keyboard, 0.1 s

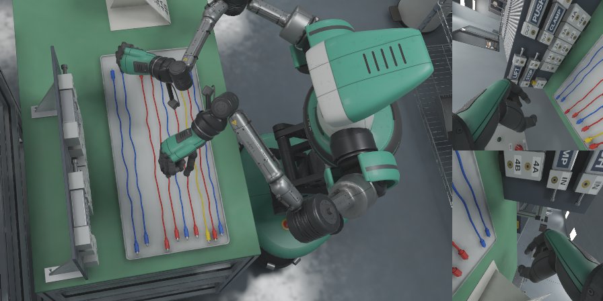R -87 1436 841, -23 53 82, -97 -3 -25, 16, tips 15 24 124, 16 65 125, 6 44 74, -10 40 66, -21 39 60. L 54 1303 443, 5 85 -52, 99 3 15, 17, tips 15 -23 124, 16 -66 125, 6 -44 74, -10 -40 66, -21 -39 60. Base. Camera 1592, 12 93 36, 99 -13 0

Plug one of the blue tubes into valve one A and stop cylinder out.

R> a5 f10 s1 x2 index 0 -3 0 middle 0 0 -1 little 0 0 -1 L> a8 f19 s10 k3 x7 thumb 0 1 0 index 0 3 0
